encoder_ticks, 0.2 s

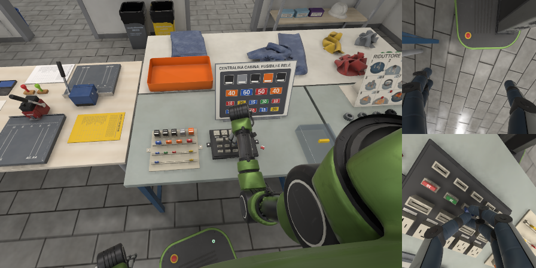R joints 16 7 97 -20 -87 -135, 494 -356 853, -12 19 -97, -43 87 23, 0, tips 0 -4 143, 12 7 146, -12 -1 143. L joints 10 -38 111 -12 -108 -16, 129 253 720, 4 2 -100, -99 11 -4, 126, tips 0 75 145, 12 -74 147, -12 -74 147. Torso joints 662. Base. Head -21 56. Camera 97 -25 1655, 52 -20 -83, -35 -94 0
2228,2132,3155,1818,1060,513,0,0,-4,143,12,7,146,-12,-1,143,2162,1613,3305,1913,815,1865,126,0,75,145,12,-74,147,-12,-74,147,662,0,0,2048,1813,2688

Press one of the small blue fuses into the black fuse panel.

2230,2131,3152,1819,1066,513,1,0,16,131,12,-16,133,-12,-15,135,2162,1613,3306,1913,814,1866,126,0,75,145,12,-74,147,-12,-74,147,662,0,0,2048,1812,2688
